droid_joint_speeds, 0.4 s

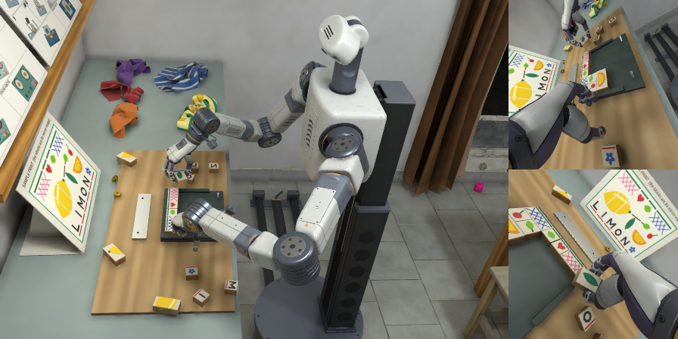R joints 21 21 -25 114 23 -85 13, 528 -132 890, 0 -1 -100, 94 35 -1, 31, tips 15 25 124, 24 71 126, 6 71 125, -10 43 56, -22 42 51. L joints 65 60 -84 108 92 -45 -31, 482 185 890, 0 0 -100, -34 94 0, 52, tips 15 -13 125, 24 -80 125, 7 -80 125, -10 -40 66, -21 -39 59. Torso joints 729. Base. Camera 471 1316 2029, -11 -79 -61, -99 8 7

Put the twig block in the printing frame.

[0.30, 0.04, -0.28, -0.30, 0.99, 0.14, -1.20, 0.83, 0.000, 0.005, -0.003, 0.001, -0.004, -0.003, 0.000, 0.000, 0.000, 0.000, 0.000, 0.000, 0.000, 0.000, 0.000, -0.24, 0.26, 0.12, 0.45, -1.58, -0.05, 2.39, 0.46, 0.000, 0.000, 0.000, 0.000, 0.000, 0.000, 0.000, 0.000, 0.000, 0.000, 0.000, 0.000, 0.000, 0.000, 0.000, 0.001, 0.000, 0.000, 0.000]
